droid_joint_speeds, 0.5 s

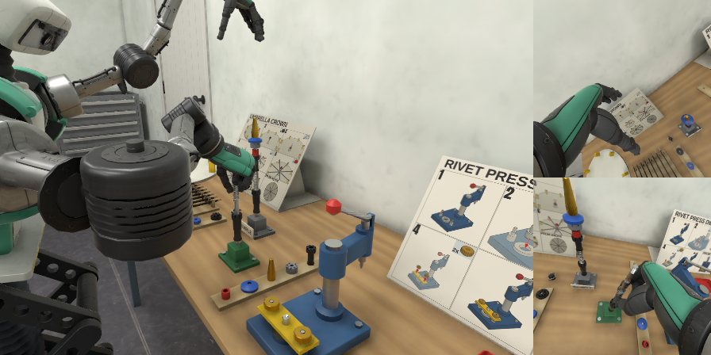R joints 92 57 -82 132 -128 74 -82, 476 -83 194, 7 36 -93, 98 -22 -1, 3, tips 16 34 124, 17 59 126, 6 45 63, -10 42 57, -22 41 52. L joints 113 12 -31 58 37 -115 21, 599 157 534, 0 0 -100, -100 0 0, 96, tips 15 12 123, 21 -106 124, 4 -106 125, -13 -107 122, -28 -104 102. Torso joints 210. Base. Camera 211 -779 468, 42 85 -32, 90 -44 -1

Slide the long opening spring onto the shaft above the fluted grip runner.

[-0.09, 0.00, -0.06, -0.01, -0.14, -0.06, 0.04, 1.00, 0.000, 0.000, 0.000, 0.000, 0.000, 0.000, 0.000, 0.000, 0.000, 0.000, 0.000, 0.000, 0.000, 0.000, 0.000, 0.00, 0.00, 0.00, 0.00, 0.00, 0.00, 0.00, 0.00, 0.000, 0.000, 0.000, 0.000, 0.000, 0.000, 0.000, 0.000, 0.000, 0.000, 0.000, 0.000, 0.000, 0.000, 0.000, 0.000, 0.000, 0.000, 0.000]
